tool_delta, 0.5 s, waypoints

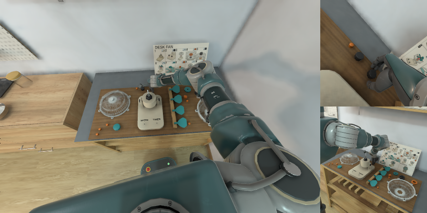R -72 701 565, 1 100 1, -32 -1 95, 42, tips 15 18 124, 24 75 125, 7 75 125, -10 40 66, -22 39 60. Base. Head -14 60. Camera 725, 0 87 49, 100 0 0

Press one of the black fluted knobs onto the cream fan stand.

R500500498500500500490t501505500i500496500m500495500r500500499l500500499 B500500500
